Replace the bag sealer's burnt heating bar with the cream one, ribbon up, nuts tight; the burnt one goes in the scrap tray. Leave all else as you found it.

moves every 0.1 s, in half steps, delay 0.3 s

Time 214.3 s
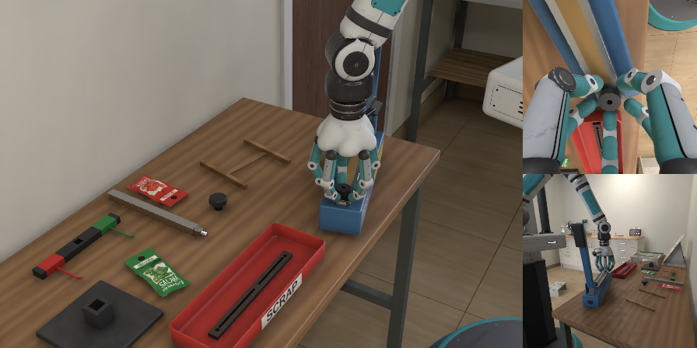C533 R534662484500600500508500400036t500474646i525492647m515521647r485521646l475492647e589513492

R503498501500396500500t500504501i495502500m497495500r503496500l505502500
R502498499501400502500
R502498499501432502500t500506500i495502500m497495500r503496500l505502500
R503498501500472500500t500502499i498501499m498497499r501498499l502501499
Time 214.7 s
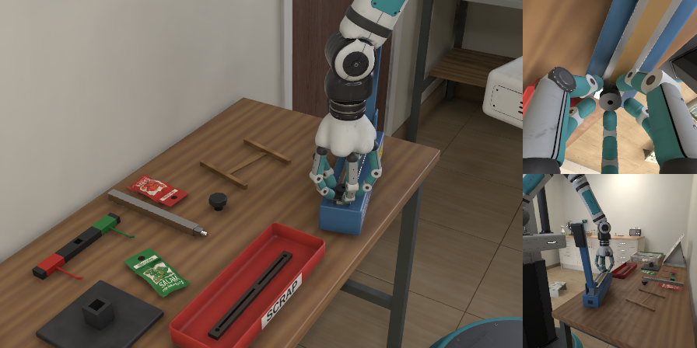C533 R534662484500600500576500435036t500474646i525492647m515521647r485521646l475492647e589513492

Rt500505497i494502497m496494496r504495497l506502497
Rt500506497i492503496m494492495r505494496l508502496
Rt500504498i494502497m496494496r503496497l506502497
Rt500504498i494502497m496493496r503495497l507502497
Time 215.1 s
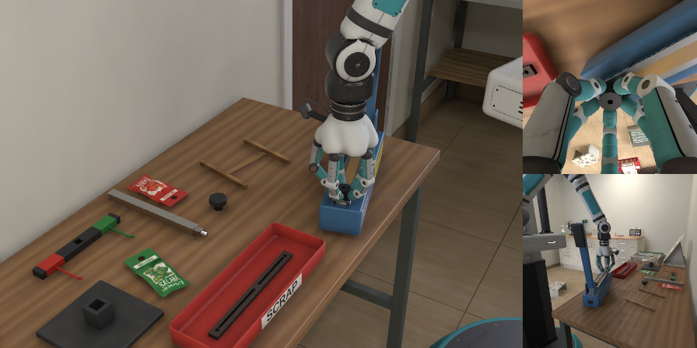C533 R534662484500600500598500481025t500479647i520494647m512517647r488517646l481494647e589513491

Rt500504498
Ri493502497
Rm495492496
Rt500505498i493502496r504495497l507502496
Rm495492495
Rr504494497l508503496
R501496502500516500500i492502496m495491495
R501496502500556500500t500505497l508503496
R500496500500590500500i492503496r504493496
R500496500500602500500t500506497i491504495m494490494r504492495l510502495
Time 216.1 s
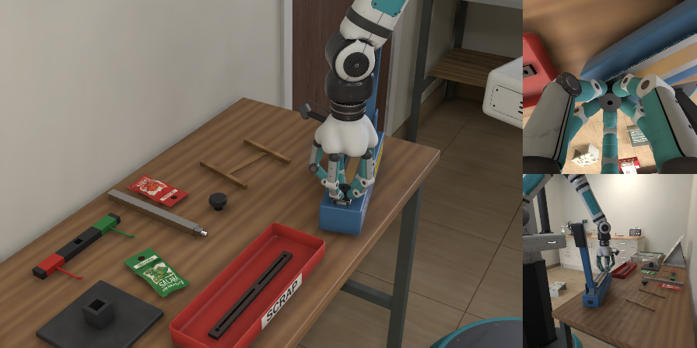C533 R534662484500600500598500480022t500481646i518494645m511516646r489515645l482495646e589514491

R501496502500604500500
R501496502501604502500
R501496502501604502500r504492496
R501496502500604500500
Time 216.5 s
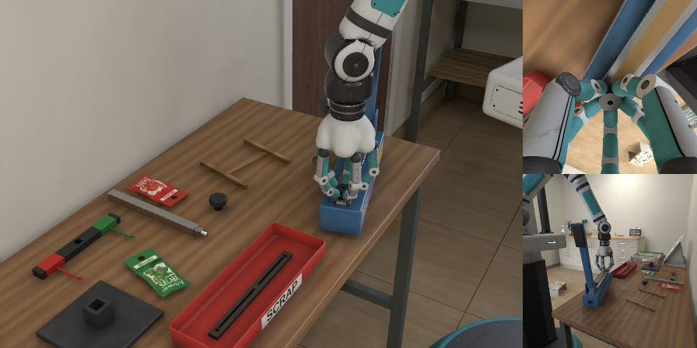C533 R534662484500600500572500430022t500481645i518494645m511516646r490515645l482495645e589514491

R501496502500604500500
R503496501500604500500
R503496501498604501500
R501496502498606501500
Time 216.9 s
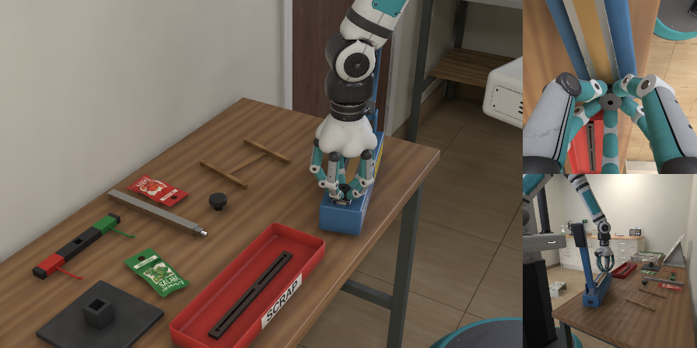C533 R534662484500600500502500400022t500481646i518494645m511516646r490515645l483495645e589514491

R502496499500606500500
R502496499500604500500
R500496500500604500500
R501496502500604500500
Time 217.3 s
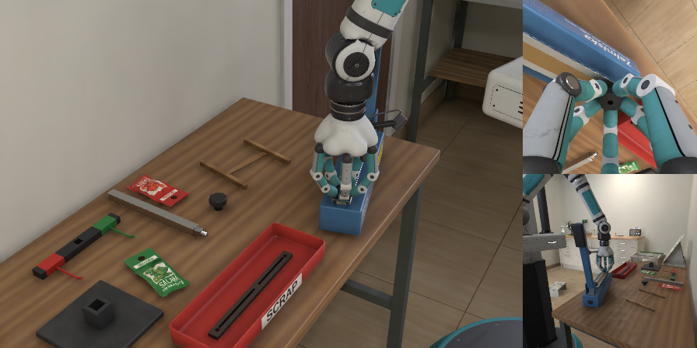C533 R534662484500600500430500429022t500481646i518494646m511515646r490515645l483495645e589514492

R502496499500604500500
R502496499498604501500
R502496499499604503500
R500496500501604502500
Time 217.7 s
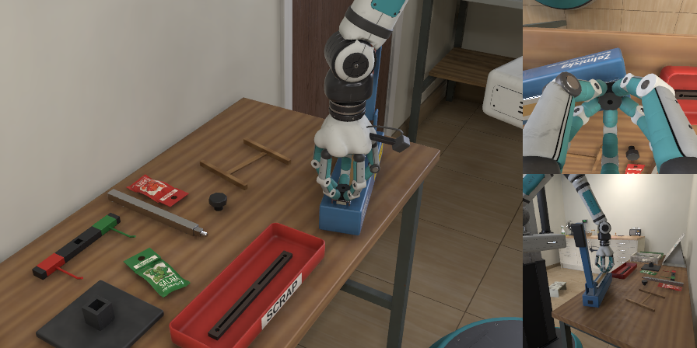C533 R534662484500600500400500499021t500481646i518494646m511515646r490515645l483494645e588514491

R500496500500604500500
R500496500498604501500
R500496500498604501500
R500496500500604500500i491505495r503492496
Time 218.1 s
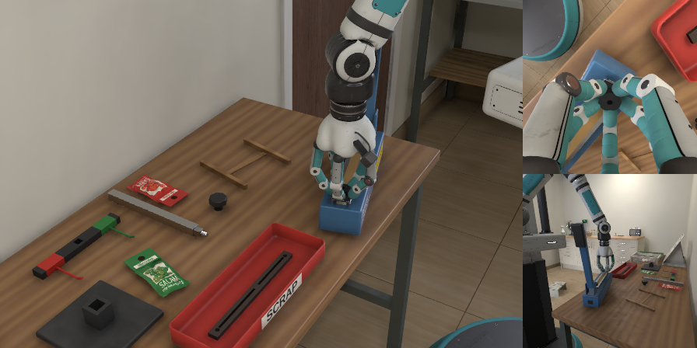C533 R534662484500600500429500570022t500480646i518494645m511515646r490515645l483494646e589514491

R500496500500604500500
R500496500501604502500
R500496500501604502500t500506497i493504496m496492496r503494497l508502496
R500496500500604500500t500502499i497501499m498497499r501498499l503501499
